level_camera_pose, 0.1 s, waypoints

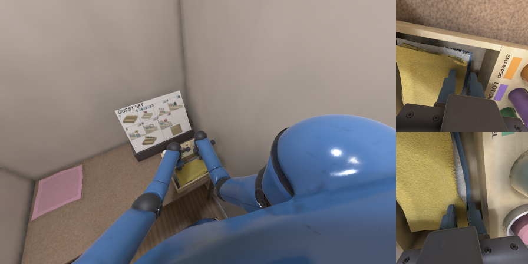R 14 855 476, 0 100 0, -49 0 87, 24. L -128 854 396, 0 100 0, -49 0 87, 24. Base. Camera 911, 0 78 63, 100 0 0
R504714369500600500451500587024 L468714349500600500451500587024 B500500500

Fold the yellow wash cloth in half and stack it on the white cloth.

R503706369500600500451500587024 L467705349500600500451500587024 B500499500
